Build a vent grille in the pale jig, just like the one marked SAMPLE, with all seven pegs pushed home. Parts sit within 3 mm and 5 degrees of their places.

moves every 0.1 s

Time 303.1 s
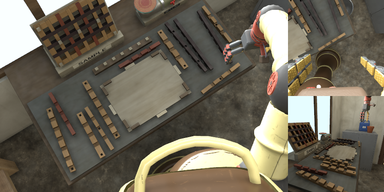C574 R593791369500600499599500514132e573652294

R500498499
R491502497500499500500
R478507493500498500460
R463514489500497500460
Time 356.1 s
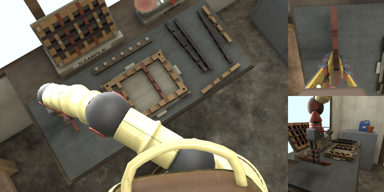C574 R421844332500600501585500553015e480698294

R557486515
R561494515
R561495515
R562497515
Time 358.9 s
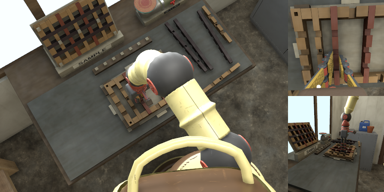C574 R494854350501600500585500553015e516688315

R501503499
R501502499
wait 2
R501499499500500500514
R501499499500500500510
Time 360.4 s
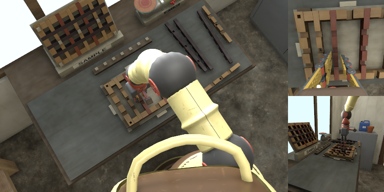C574 R495848351501600501586499551025e517685313

R546478508500521500500
R560486512499529501500
R564491514500531500500
R564495513500532499500
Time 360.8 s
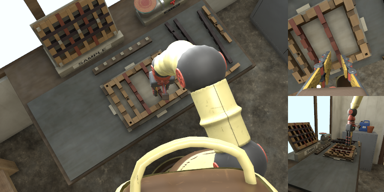C574 R519843356500600500599500513028e532678314

R563497512500532499500
R564498512500531499500
R565499512500531499500
R565500512500532499500
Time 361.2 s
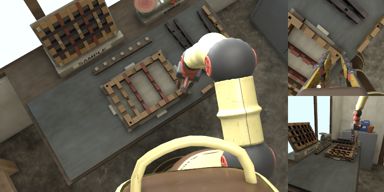C574 R545843361499600500595500468028e549678318

R565501513500532499500
R564503513500531499500
R562505512500530499500
R554507510500526499500
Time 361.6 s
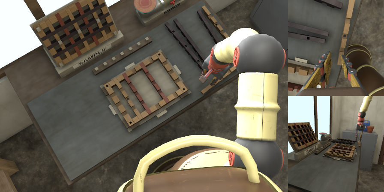C574 R571845366499600500572500430028e565680321

R543509508500521499500
R525512504500513499500
R510513501
R501508499
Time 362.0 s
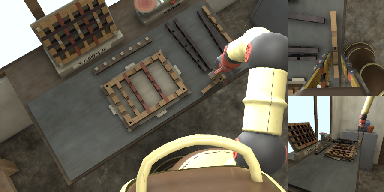C574 R580850368499600499560500420028e573685325

hold
R499498500501500499500
hold
R500499499
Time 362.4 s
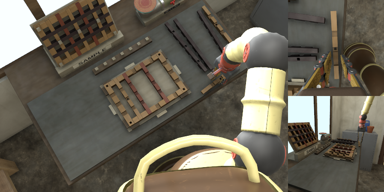C574 R580850368500600500560500420028e573685325

hold
hold
hold
R499499499
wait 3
R499506499
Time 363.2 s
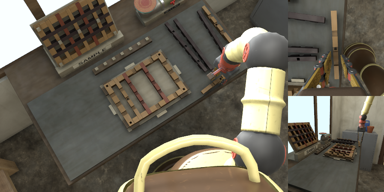C574 R580851368500600500560500420028e573686325

R499513499
R499515499
R499511499500500500472
R500506499
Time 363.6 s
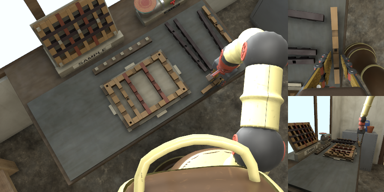C574 R579856368500600499560499420028e573690328

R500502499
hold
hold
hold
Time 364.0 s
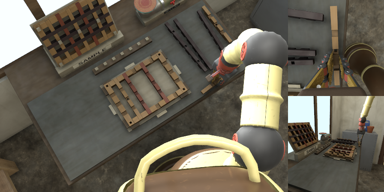C574 R579857368500600500560500420016e573691328

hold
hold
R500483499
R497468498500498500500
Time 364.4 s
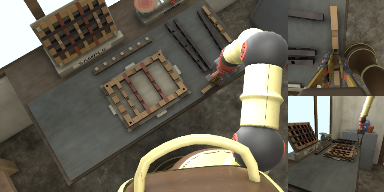C574 R579856368500600499560500420015e573690327

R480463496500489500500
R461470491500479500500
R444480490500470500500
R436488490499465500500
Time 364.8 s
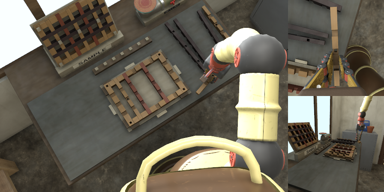C574 R566843366500600500579500439016e563679321

R433495489499463500500
R433497488500463501500
R434498487500463501500
R435499487499463501500
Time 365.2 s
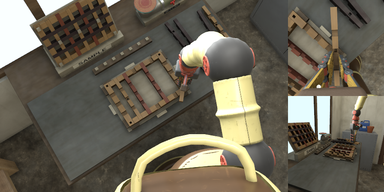C574 R538842362502600500599498488015e545678318

R435502488499463502500
R437504489499464502500
R445506490500468502500
R455507492500474501500
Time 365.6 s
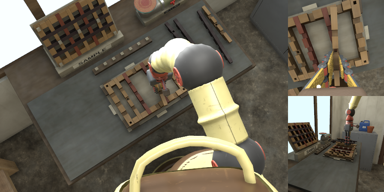C574 R512844358501600500593499537015e529680315

R471509494500482501500
R484509497500490501500
R495507498
hold
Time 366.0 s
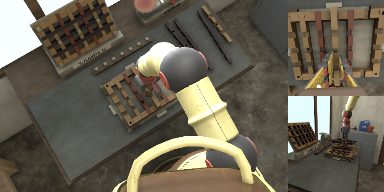C574 R503848356501600499585499553015e523684316

R501498499500500501500
hold
hold
hold
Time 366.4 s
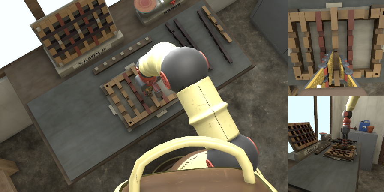C574 R503848356500600499585500553015e524684316

hold
R502498500
hold
hold
hold
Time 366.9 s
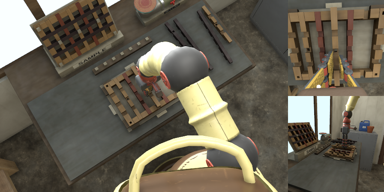C574 R503848356500600499585500553015e524684316

R502504499502500501500
R502510499504500503500
R501511498
R500507499
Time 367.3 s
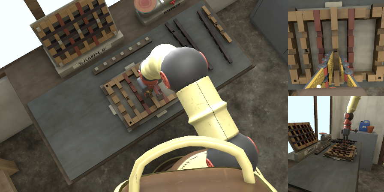C574 R503852356498600503585500553015e524686317

R500503499
R502500498
R502499498
R502499500
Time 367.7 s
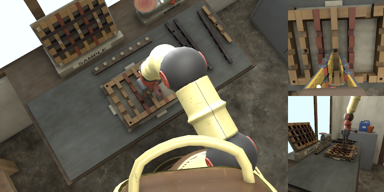C574 R503853356498600503585500553015e524687317

hold
R501501501
R500503500
R501504499
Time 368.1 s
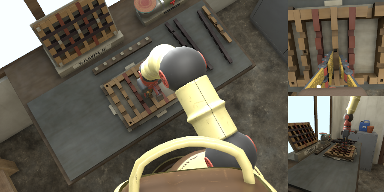C574 R503854356498600503585500553015e523688318

R501502498
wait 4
R501499499500500500514
R501499499500500500510
hold
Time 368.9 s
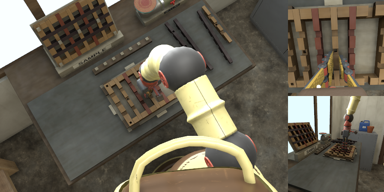C574 R503855356498600503585500553015e523689318

hold
hold
hold
hold
hold
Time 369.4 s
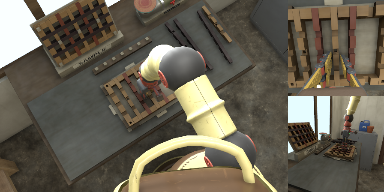C574 R503855356498600503585500553025e523689318

R502482500
R507468504
R523468520
R541480535
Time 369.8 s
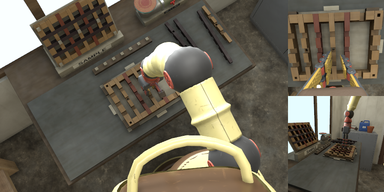C574 R507846359498600503585500553025e528682316

R551489547499500499500
R553493549
R553495549499500499500
R553495547
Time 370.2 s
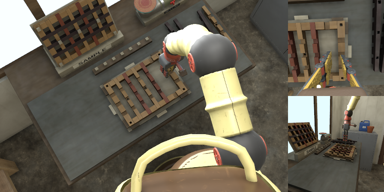C574 R528843379498600501585501553025e542684325

R553496547
R553497547
R554498547500500498500
R554499548
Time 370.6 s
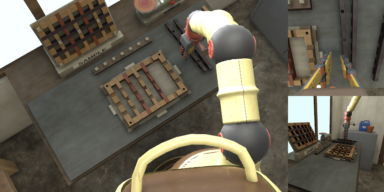C574 R550843399498600500585501553025e555690333

R553500548
R552501548
R552502547500500499500
R551504545
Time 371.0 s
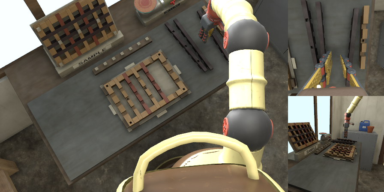C574 R572844419499600499585501553025e567702343

R546506541
R537508533
R522511520
R509513508
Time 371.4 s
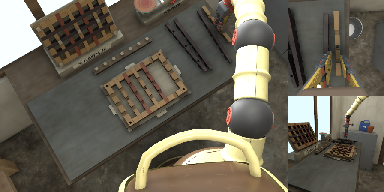C574 R588848433499600498585502553025e575716349

R501508501
R499501499
R499497499501500499500
R499499498
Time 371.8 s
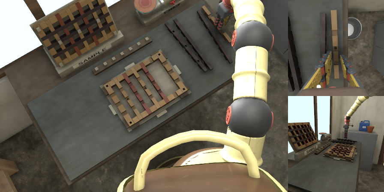C574 R588850434500600499585501553025e575718350

hold
hold
hold
R498497498
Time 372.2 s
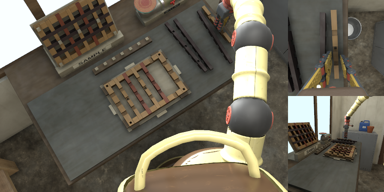C574 R588851434500600500585500553025e575718350

R497497498
hold
hold
hold
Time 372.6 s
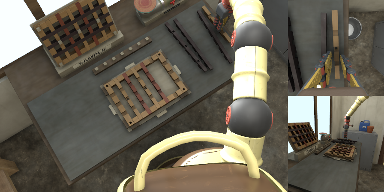C574 R588850434500600500585500553025e575718350

R500506499
R500513500
R500516499
R500510500500500500475
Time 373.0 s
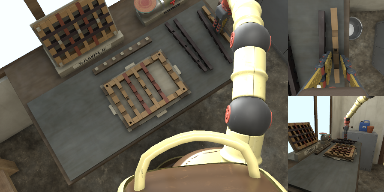C574 R588856434500600499585500553025e575722351

R499505498
R499501498
hold
hold
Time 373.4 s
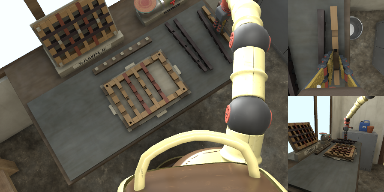C574 R588857434500600499585501553016e575723351

hold
hold
hold
R499483499
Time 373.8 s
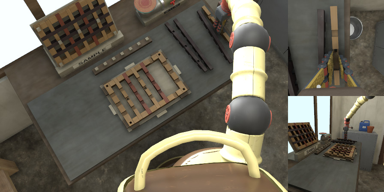C574 R588857434500600499585501553015e575724351

R497468496
R486461485
R471469469
R459480458
